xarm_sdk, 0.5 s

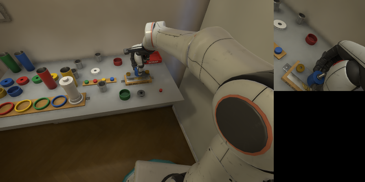R 608 216 81, 0 0 -100, 91 41 0, 30, tips 21 39 177, 34 91 178, 9 89 178, -14 57 93, -30 56 84. Base. Camera 19 165 556, 66 7 -74, 10 -100 0
arm.set_servo_cartesian([608.1, 215.6, 81.4, 179.8, 0.1, 114.4])
arm.set_gripper_position(185)
arm.move_thumb(21.4, 39.4, 176.6)
arm.move_index(33.8, 91.4, 178.1)
arm.move_middle(9.3, 89.3, 178.1)
arm.move_ring(-14.0, 57.4, 93.5)
arm.move_little(-30.3, 55.5, 84.2)
base.move(0.0, 0.0, 0.0)

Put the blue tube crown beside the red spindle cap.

arm.set_servo_cartesian([607.7, 215.8, 115.3, 179.8, 0.1, 114.4])
arm.set_gripper_position(81)
arm.move_thumb(21.7, 52.1, 174.3)
arm.move_index(32.9, 87.3, 176.6)
arm.move_middle(8.3, 82.7, 175.9)
arm.move_ring(-13.9, 57.8, 85.3)
arm.move_little(-29.3, 56.9, 77.7)
base.move(0.1, -0.2, 0.0)
